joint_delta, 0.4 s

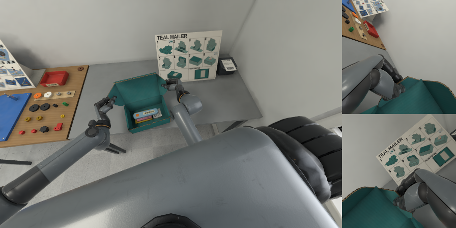R joints -25 -5 -21 125 -14 -33 85, 519 -134 981, 65 68 -34, 68 -72 -12, 0, tips 17 39 124, 24 54 124, 6 52 125, -13 49 120. L joints 9 64 -49 125 129 43 20, 532 144 977, 64 -76 1, -76 -64 13, 0, tips 17 -37 123, 24 -51 125, 6 -50 123, -13 -48 121. Torso joints 724. Base. Head -20 63. Camera 109 -22 1458, 43 -16 -89, -34 -94 0

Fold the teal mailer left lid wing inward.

R493519485499503523527500t501507497i499496499m500497498r500499500 L492491496504472496514500t501493498i499505498m500502500r500501500 B500500500
